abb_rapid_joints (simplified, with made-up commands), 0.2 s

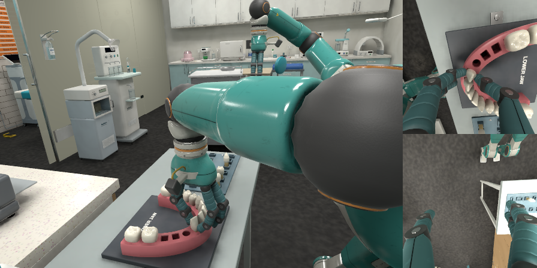R joints 154 100 -88 112 -56 113 140, 371 -327 253, 0 0 -100, 0 100 0, 126, tips 0 -75 146, 12 74 147, -12 74 147. L joints 131 96 -98 122 -74 82 41, 425 300 57, -1 0 -100, 98 -18 -1, 21, tips 0 16 146, 12 -14 147, -12 -31 146. Torso joints 379. Base. Camera 272 701 391, 30 -89 -34, -95 -30 -6
T_ROB_R: MoveAbsJ [153.7,100.2,-87.9,112.2,-55.9,112.9,139.7], v10, fine, tool0;
T_ROB_R: g_MoveTo 126.1;
T_ROB_R: Set_thumb [0.0,-74.9,145.6];
T_ROB_R: Set_index [11.5,73.7,146.7];
T_ROB_R: Set_middle [-11.5,73.7,146.7];
T_ROB_L: MoveAbsJ [131.0,95.7,-98.1,122.1,-73.7,82.4,40.7], v10, fine, tool0;
T_ROB_L: g_MoveTo 21.3;
T_ROB_L: Set_thumb [0.0,16.3,146.2];
T_ROB_L: Set_index [11.5,-13.6,146.8];
T_ROB_L: Set_middle [-11.5,-30.8,146.4];
Set_torso [378.7];
Set_base [0.0,0.0,0.0];

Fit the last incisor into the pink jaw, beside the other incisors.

T_ROB_R: Set_index [11.5,73.6,146.8];
T_ROB_R: Set_middle [-11.5,73.6,146.8];
T_ROB_L: MoveAbsJ [131.0,95.7,-98.2,122.1,-73.7,82.2,40.6], v10, fine, tool0;
T_ROB_L: g_MoveTo 21.2;
T_ROB_L: Set_thumb [0.0,17.8,145.2];
T_ROB_L: Set_index [11.5,-11.4,146.3];
T_ROB_L: Set_middle [-11.5,-30.9,146.4];
